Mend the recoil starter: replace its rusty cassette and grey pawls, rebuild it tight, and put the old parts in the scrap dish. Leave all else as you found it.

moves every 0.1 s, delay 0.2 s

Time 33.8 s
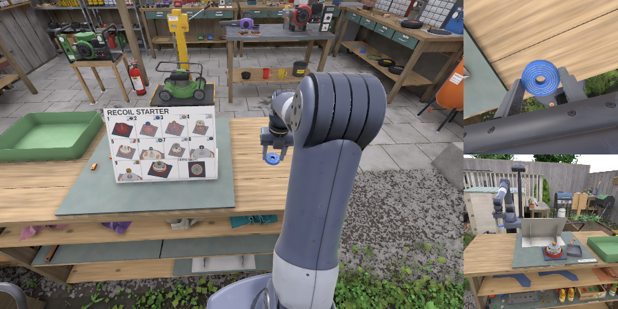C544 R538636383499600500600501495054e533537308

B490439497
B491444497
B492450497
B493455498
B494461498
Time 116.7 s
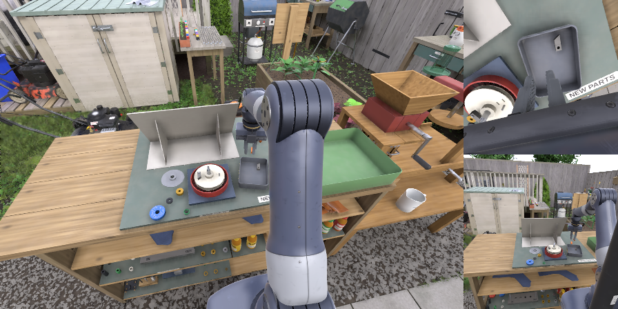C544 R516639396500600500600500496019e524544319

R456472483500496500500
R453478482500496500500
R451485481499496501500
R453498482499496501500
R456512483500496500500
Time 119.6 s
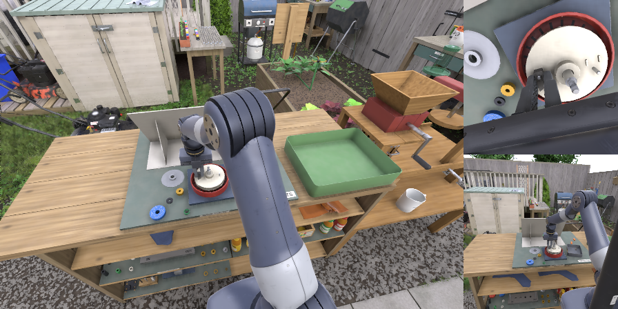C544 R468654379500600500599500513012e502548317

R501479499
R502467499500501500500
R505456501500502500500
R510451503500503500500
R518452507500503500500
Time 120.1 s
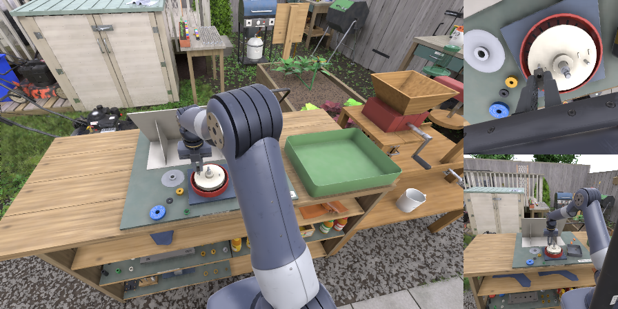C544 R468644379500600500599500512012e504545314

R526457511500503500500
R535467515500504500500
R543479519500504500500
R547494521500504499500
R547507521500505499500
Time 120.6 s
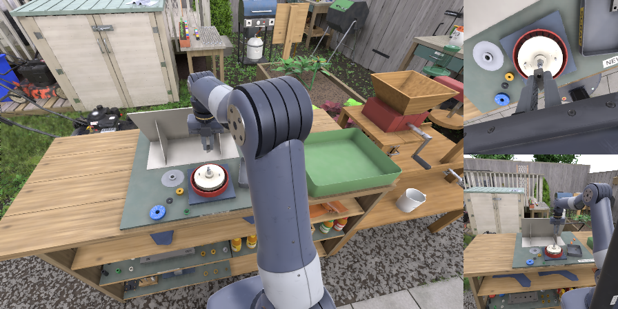C544 R481622385499600500600501506012e512540309

R545517520500505500500
R543524519501504500500
R539531518501504499500
R534536516500504500500
R529540513500504500500
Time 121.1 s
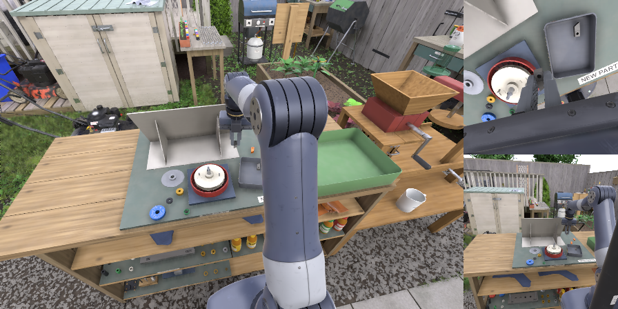C544 R505629396500600500600500498012e520542316

R523541510501503500500
R516538506501503500500
R509532503
R505524501500501499500
R502515500500501499500
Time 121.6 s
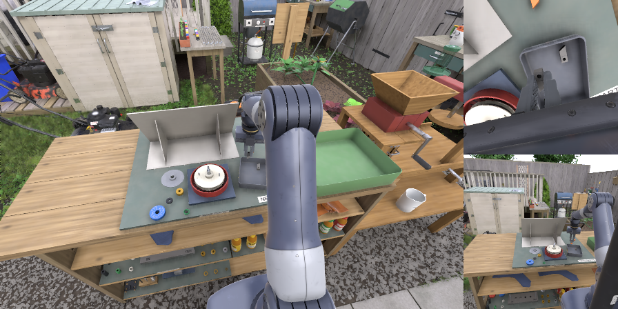C544 R518651402499600500600501491012e524550327

R500508499
hold
hold
hold
R500505499
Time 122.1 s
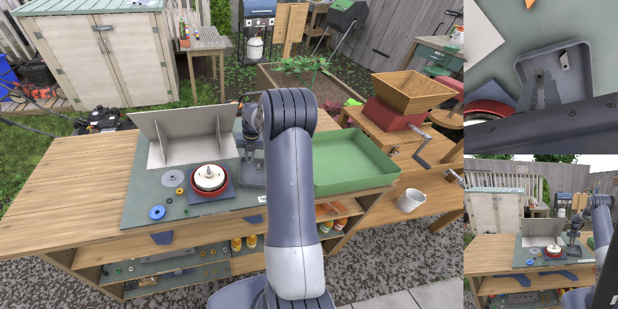C544 R518657402500600500600500490012e524553330

R500512499500500501500
R501519499
R501521500
R500517500
R500510499
hold
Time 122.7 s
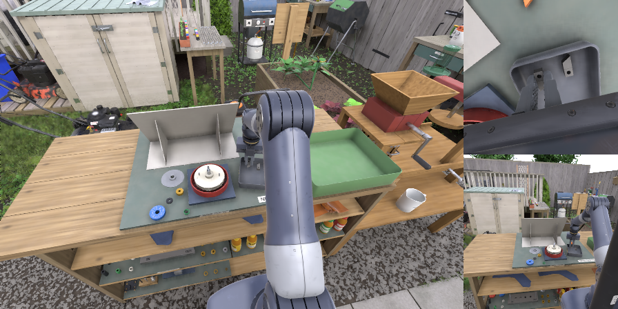C544 R518664402500600500600500490012e524556333

R501501499
hold
hold
R500499499500500500510
hold
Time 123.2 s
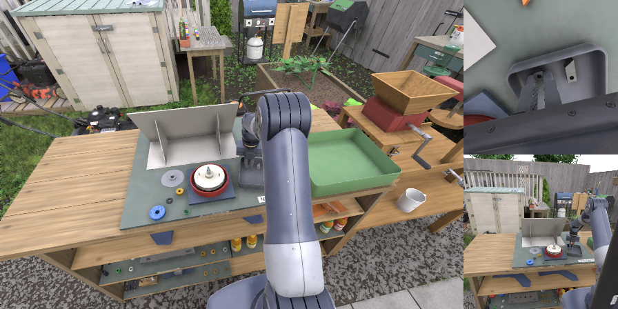C544 R518667402500600500600500490012e524557334

hold
hold
R501498499
R501493499
R500486499
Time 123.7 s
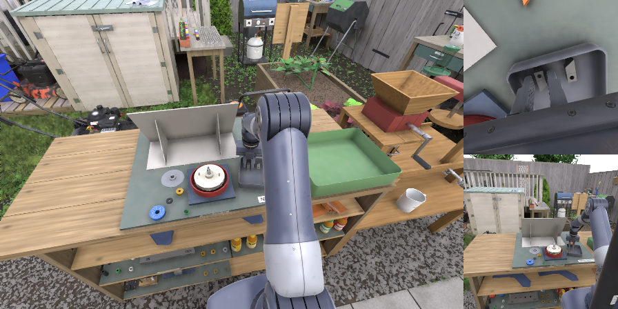C544 R518667402500600500600500490022e524557334

R500477498
R498468497501499500522
R488464492500496500500
R477464487500494500500
R468468482500492500500
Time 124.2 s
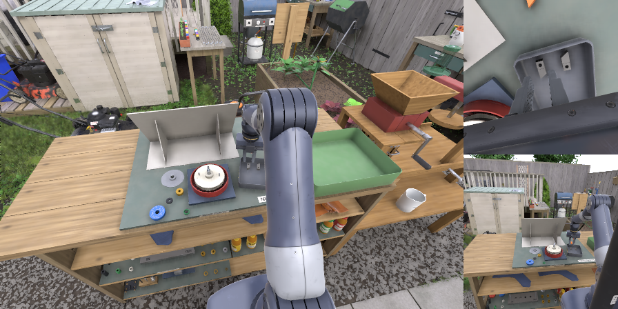C544 R517656401500600501600500492029e524553330

R463473478500492500500
R459479476500491500500
R458483475500491500500
R457487475500491500500
R458492476499492500500
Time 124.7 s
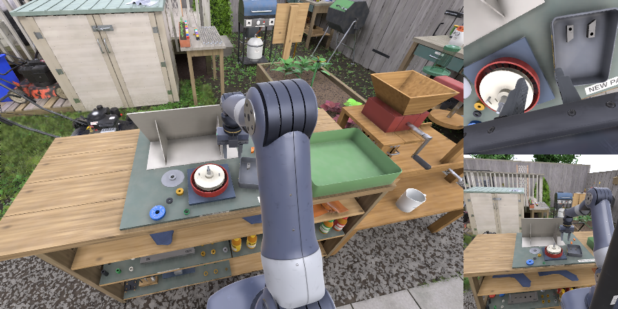C544 R498641391500600501600500507044e518544319

R463499478499493501500
R470506482500495501500
R483516490500497500500
R493525496
R499528499
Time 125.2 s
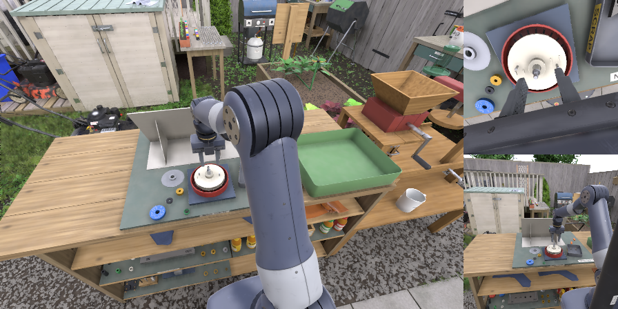C544 R478641380500600500598500519044e510541312

R500526499500500501500
R501519499
R501511500
R501504500
R501501499
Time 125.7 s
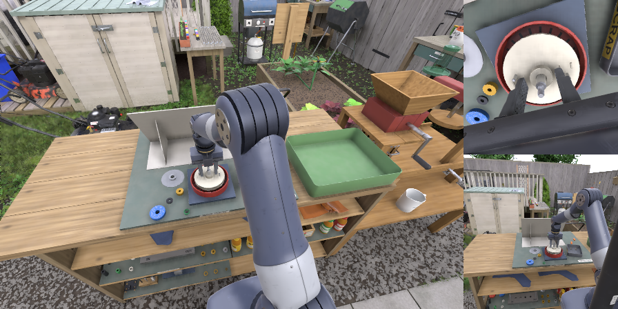C544 R477654380500600500598500520044e507545316

hold
hold
R501499500500500500460
R501499500500500500460
R501499499500500500460
hold
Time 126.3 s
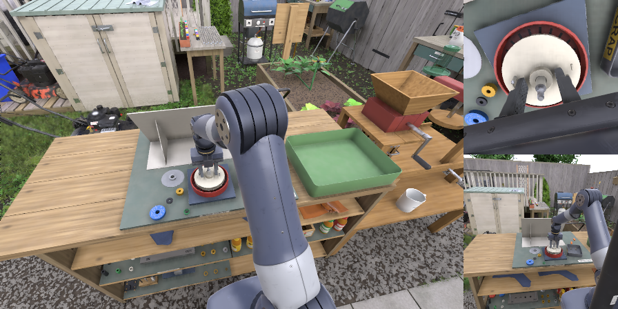C544 R477654380500600500598500520044e507546317

R501499499500500500460
hold
hold
R501494499
R501486499
R500474500
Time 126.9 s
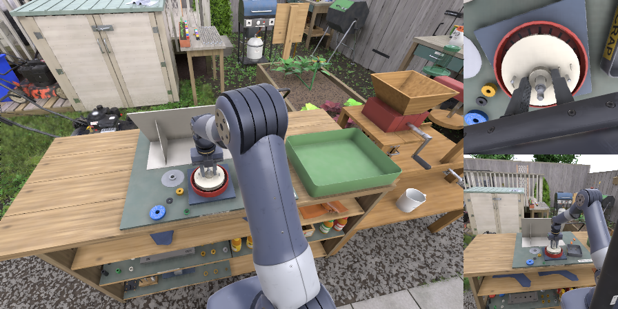C544 R478654380500600500598500520033e507546317

R501465499
R501462499
R500464499
R493471498
R483480495
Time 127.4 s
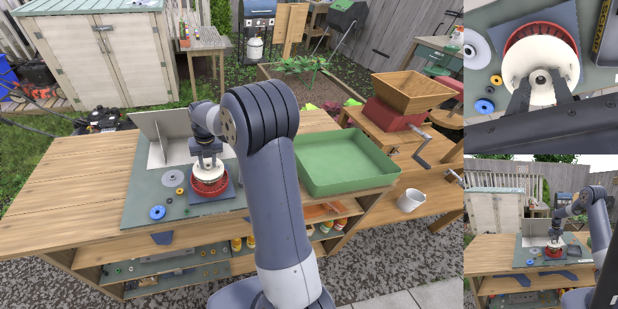C544 R478641380500600500598500520033e509542312

R469490493
R458499490
R452507489
R451512488
R452515489
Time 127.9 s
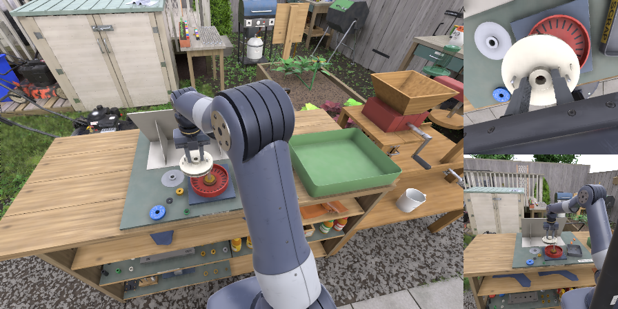C544 R465632377500600500598500520033e505542309

R452518489
R454521489
R455522489
R456525490
R459527491
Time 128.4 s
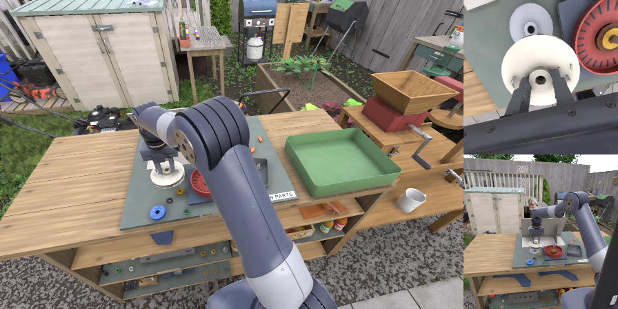C544 R439641371500600500598500520033e490550312

R465528492
R473526493
R483522495
R491519497
R497513499
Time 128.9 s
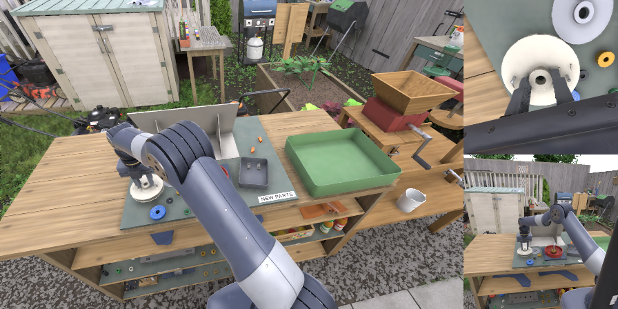C544 R418656367500600500598500520033e476563315

R500508499
hold
hold
R501498500
hold
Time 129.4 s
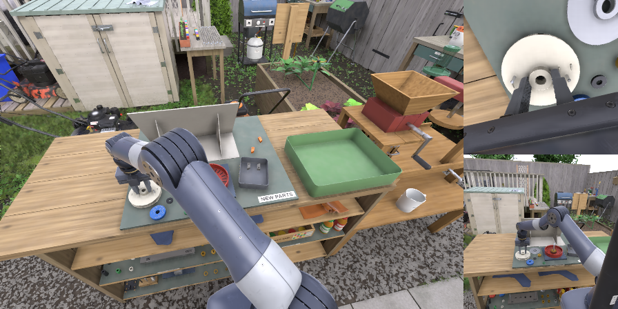C544 R415663366500600500598500520033e473568316

R502499500500499500511
R502499499
hold
hold
R501498499
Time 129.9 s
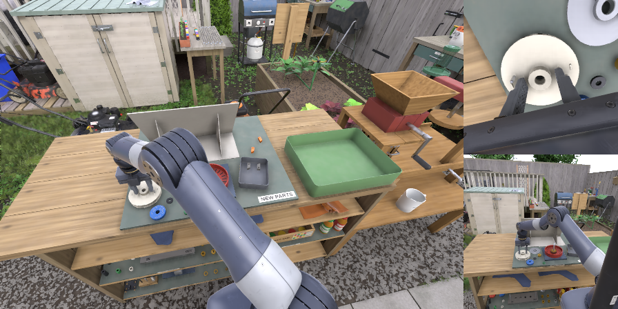C544 R415663366500600500598500521044e473568316

R501493499
R502487500500500500508
R509477501
R518470503
R530468505
R540470507
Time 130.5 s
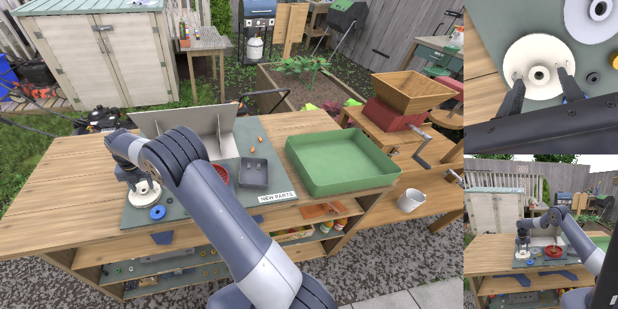C544 R417658367500600500598500521052e475565315

R545474509
R547477510
R548481510
R550482510
R550486509
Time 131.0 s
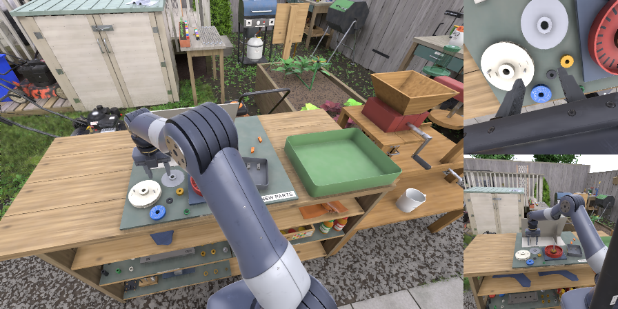C544 R437643371500600500598500521052e489551313

R551489510
R550493510
R548497510
R542504508
R533511506
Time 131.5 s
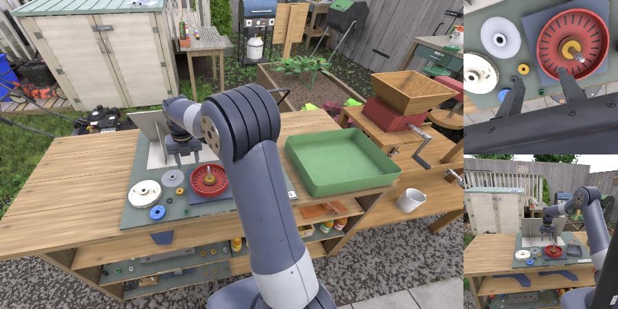C544 R463637377500600500598500521052e503543311

R520519504
R508526502
R502531500
R501532499
R501530499
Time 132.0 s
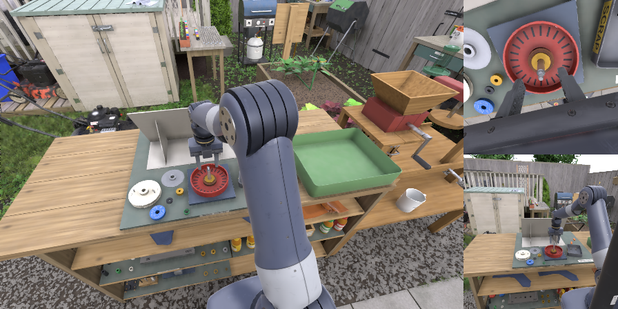C544 R477645380500600500598500521052e508543313

R500526500
R500519499
R500511499
R501504499
hold
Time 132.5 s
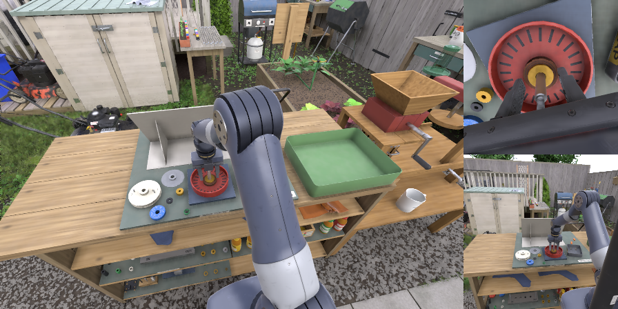C544 R477660380500600500598500521052e505548319

hold
hold
R501499500501501500460
R501499500501500500460
R501499499500500500460
R501499499500500500460
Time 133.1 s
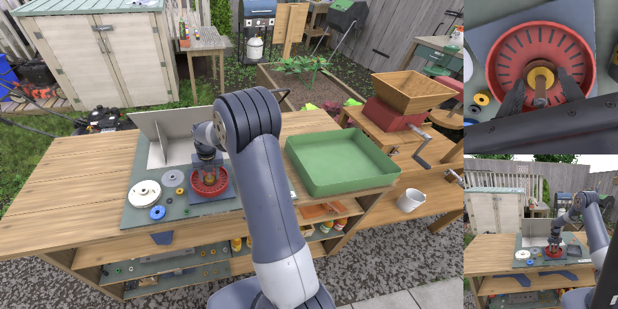C544 R478661380500600500598500520047e505548320

hold
hold
R500496499
R500490499
R501479499
R501468499
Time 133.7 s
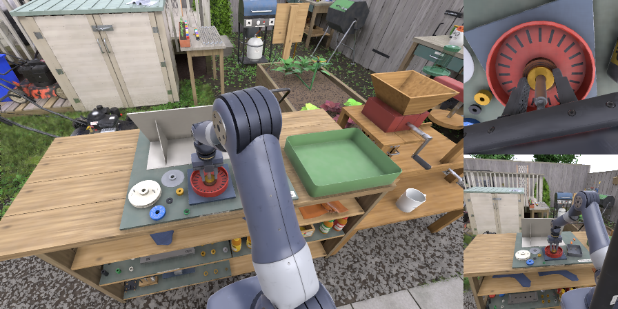C544 R477660380500600500598500521038e505548319

R501462499
R501462499
R507468497
R517477493
R530490487
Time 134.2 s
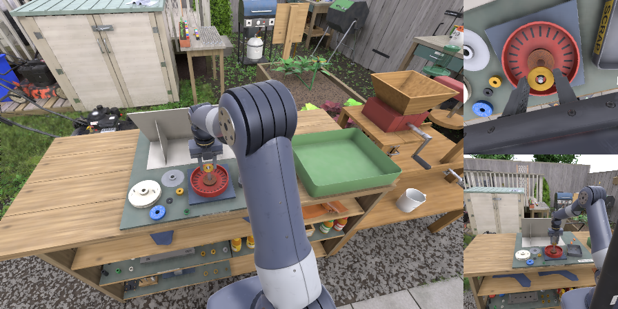C544 R478643380500600501598500521038e508543313

R541503482
R546514480
R547521480
R545526481
R542531482
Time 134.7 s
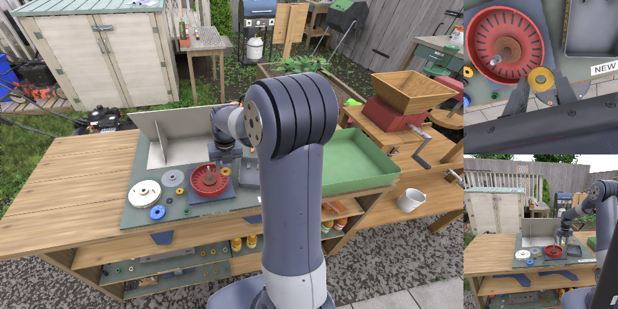C544 R496643372500600501598500521038e517536305

R536534485
R529536488
R519532492
R511528495
R505520498
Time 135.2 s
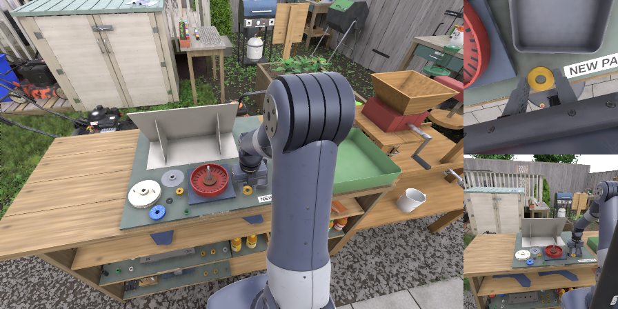C544 R516661364500600500598500521038e523537308

R502513499
R501507499
hold
hold
R500500500500500501513
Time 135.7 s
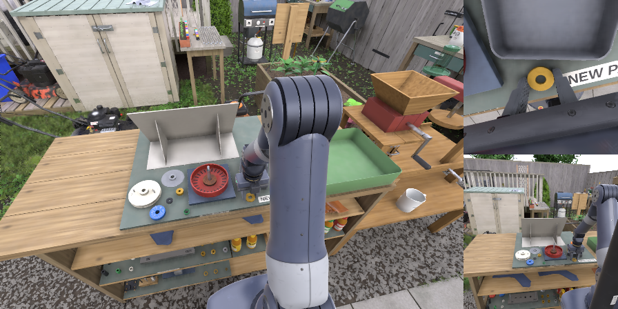C544 R518669363500600500598500521038e524541314

hold
hold
hold
R500496499
R500490499500501500500
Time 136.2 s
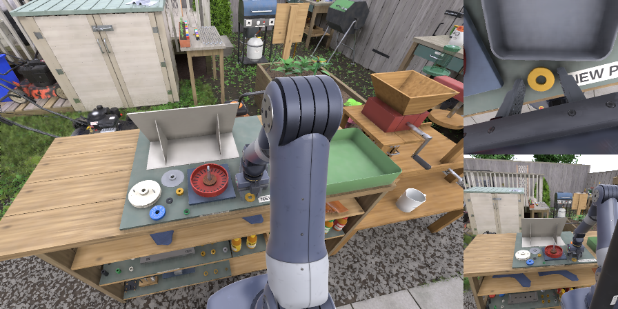C544 R517669363499600500598501521051e524541314

R498479500500502500516
R493466503500504500500
R484458506500505500500
R473457510500506500500
R465461514500508500500
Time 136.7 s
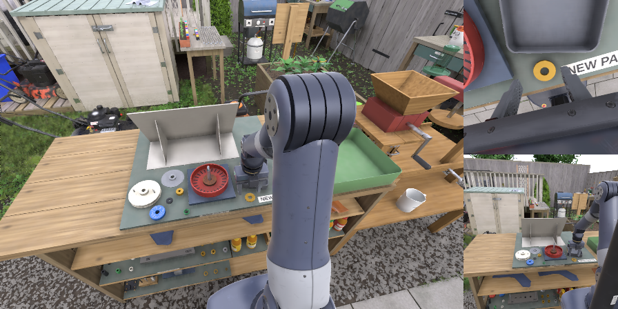C544 R515658364499600500599500516066e524537308

R460468517500508500500
R455474519499508500500
R453481519499507500500
R454490519500507501500
R459499517501506501500
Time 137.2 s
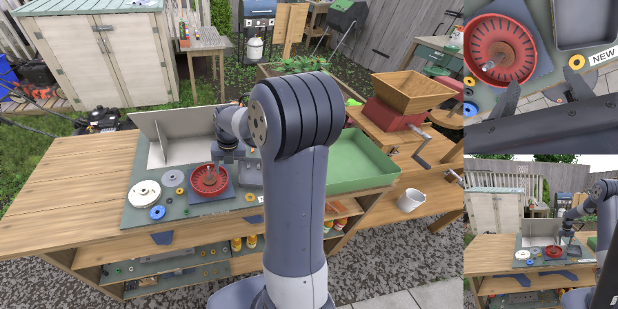C544 R494640373500600500600500502067e518536304

R469510513500504501500
R483521507500502500500
R495530503
R499534500
R501534499
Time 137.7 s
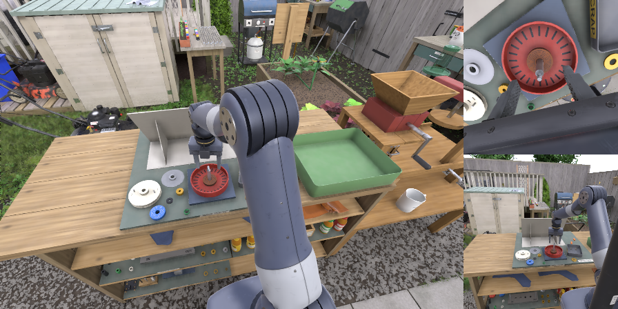C544 R478645380500600500600500495067e509542313

R501532499
R501525499
R501516500
R501508500
R501503499
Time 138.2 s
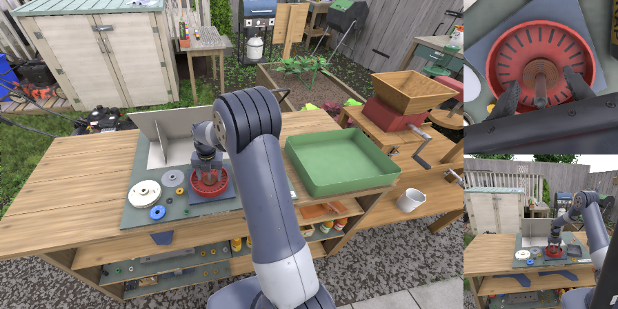C544 R477662380500600500600500495067e505548320

hold
hold
hold
R501499500500500501460
R501499500500500501460
R501499499500500500460
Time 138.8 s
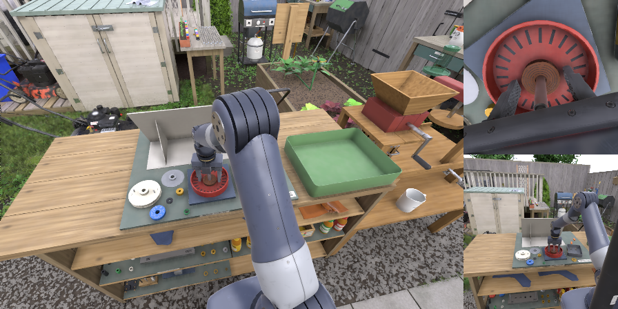C544 R477663380500600500600500495066e505549321

R501499499500500500460
R501499499500500500490
R501499499500500500490
R500496499500500500490
R500490499
R501480499
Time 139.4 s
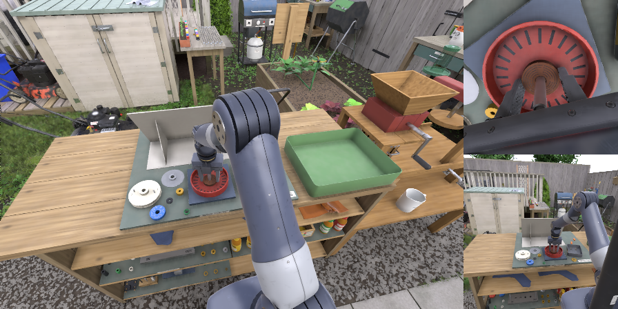C544 R478663380500600500600500495053e505549321

R501470499
R501463499
R501460499
R503463499
R506469500
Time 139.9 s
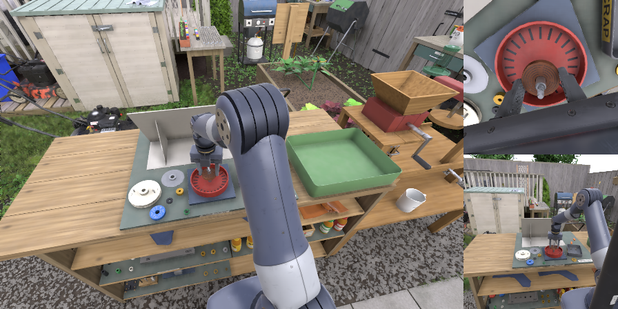C544 R477651380499600500600501494053e507545316

R517477502500501500500
R533487504
R545497506500501500500
R550505507500501500500
R552512507
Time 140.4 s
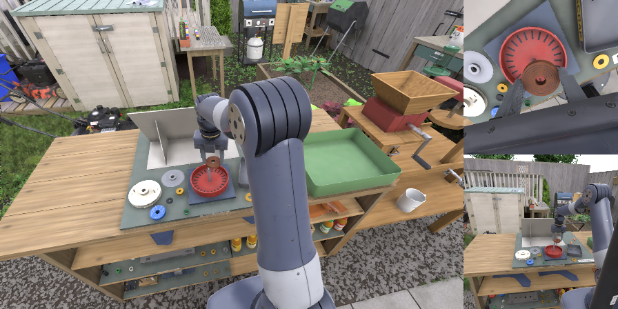C544 R485637381499600500600501494053e513540310

R551516507500501499500
R548520506500502499500
R542524506
R533525505501501500500
R523525503
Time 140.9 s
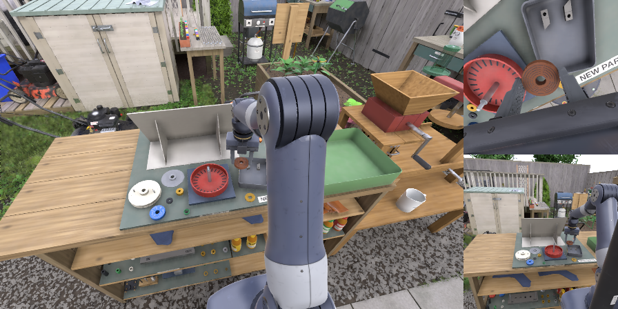C544 R511644385500600500600500491053e523540314

R513520501
R506514500
R502507499
R501502499
hold
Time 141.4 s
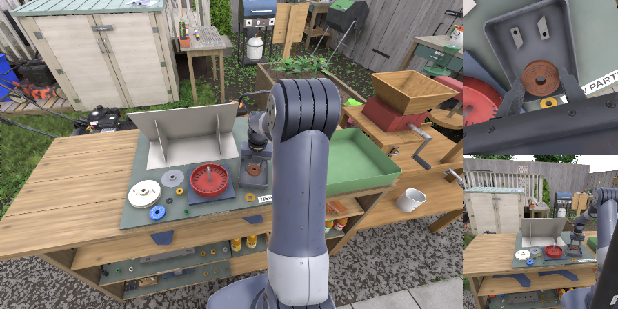C544 R522656386500600500600501491053e527544320

hold
hold
R500505500
R500513500
R499519500
R499521500
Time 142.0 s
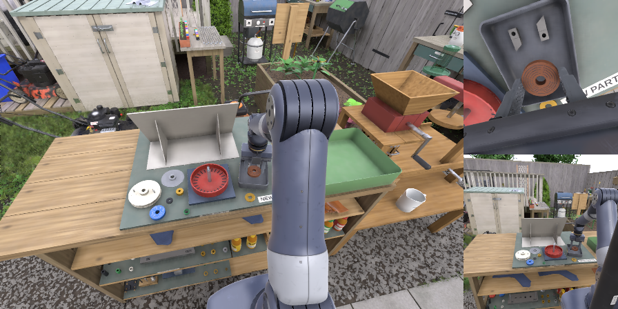C544 R522658387500600500600500491053e527545321

R500517499
R501510499
R501504499
hold
hold
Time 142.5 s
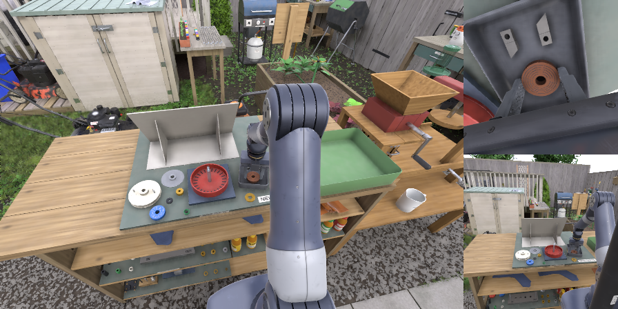C544 R522667386500600500600501491053e526549326

R500500500500500500512
hold
hold
R501499499
R501496499
R501490499
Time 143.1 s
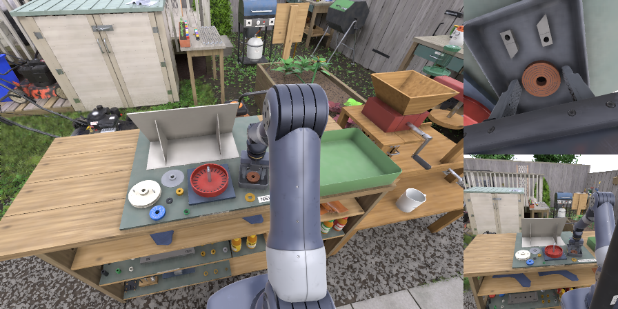C544 R522667387499600500600501490065e526549326

R500481499
R498471498
R491465495500499500504
R480465490500498500500
R468470485500497500500
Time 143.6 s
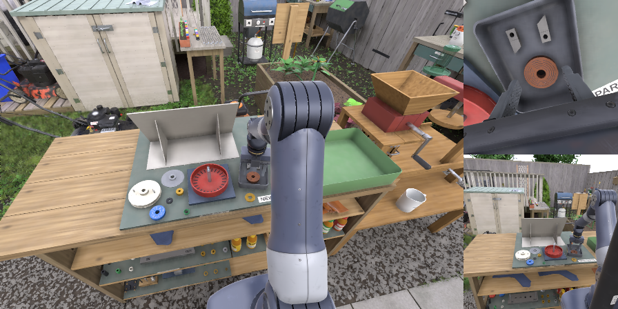C544 R522660386499600500600501490065e526546322

R460476481500496500500
R456483479499495500500
R453488479500495500500
R453492479500496500500
R453495478500496501500
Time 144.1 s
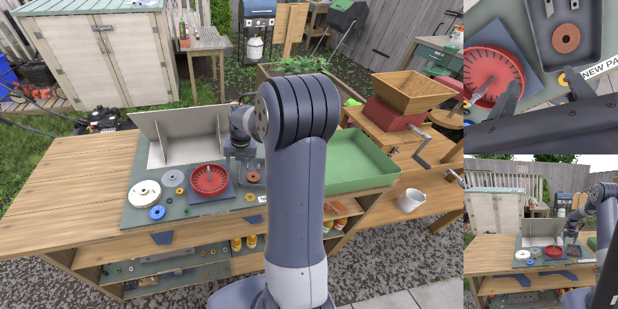C544 R504645379500600500600500497069e520539310

R453497478499495501500
R452499478500495501500
R452501479500495500500
R453503479500495500500
R453505479500495501500
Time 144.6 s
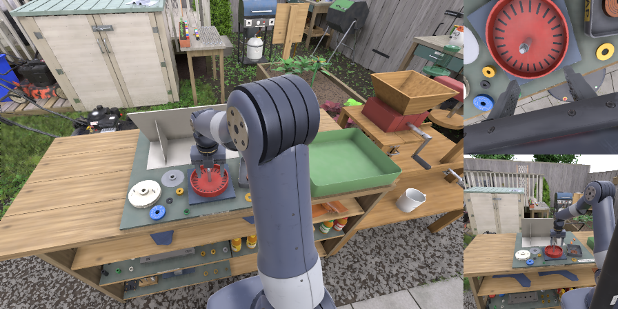C544 R478643367500600500600500505069e511537304

R454507479500495501500
R454509479500496501500
R454512479499496501500
R457515481500496500500
R461519482500496500500
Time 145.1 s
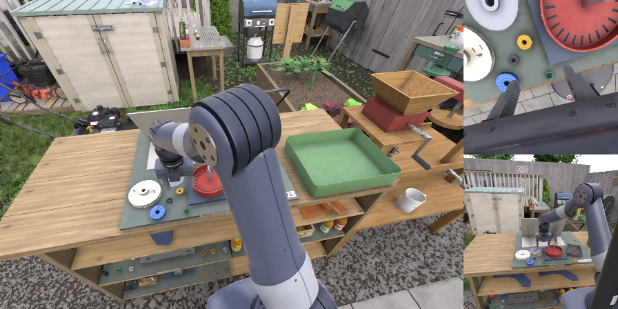C544 R452646356500600501599500514069e499540302

R469520485500497501500
R478520490500498501500
R488517494500498501500
R495513497
R499507499
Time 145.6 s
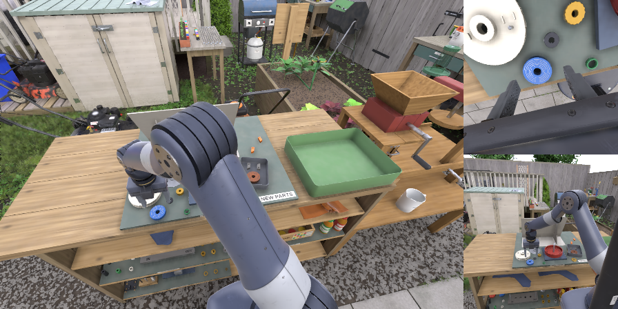C544 R433656348500600500598500520069e486548304

hold
hold
hold
R502504498
R503509497
R503514497
